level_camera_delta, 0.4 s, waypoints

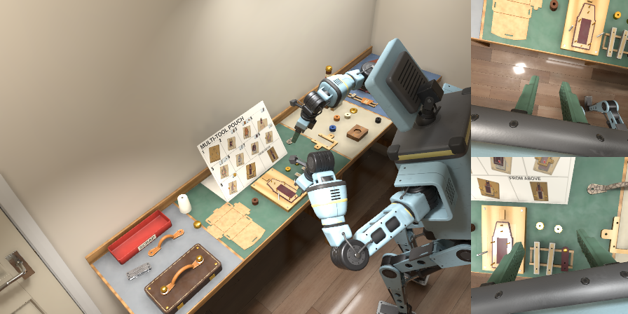R 155 1203 1402, -31 94 17, 50 1 87, 81. L 129 1140 1009, -24 93 26, 74 0 67, 33. Base. Camera 2213, -7 68 73, 99 11 0

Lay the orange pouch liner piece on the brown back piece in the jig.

R500500500 L500500500 B496442464
